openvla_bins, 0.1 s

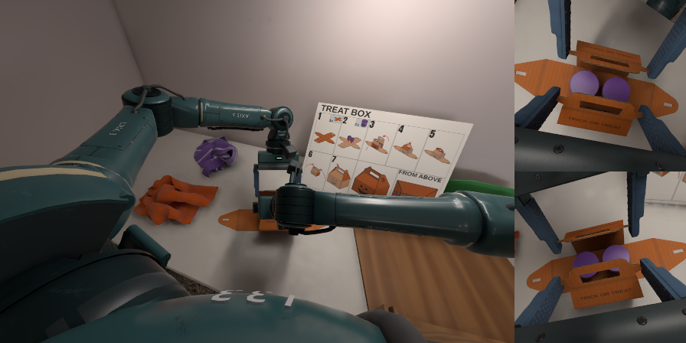R 58 98 499, -1 21 98, 100 -1 1, 105. L 58 61 550, 0 97 25, -100 0 0, 105. Base. Camera 511, 0 -74 -67

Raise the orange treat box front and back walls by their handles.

128 133 127 123 128 128 236 128 128 133 133 128 128 237 128 128 128
